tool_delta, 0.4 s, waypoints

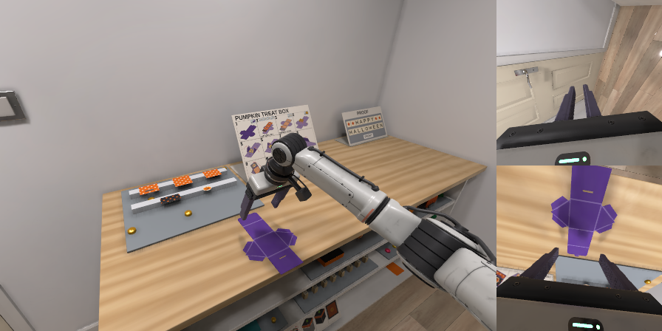R 35 434 554, -21 91 36, -86 0 -50, 102. L -648 347 148, -59 67 45, 53 74 -41, 20. Base. Head -16 27. Camera 524, 0 46 89, 100 0 0

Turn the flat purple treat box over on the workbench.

R538496567 L500500500 B500500500
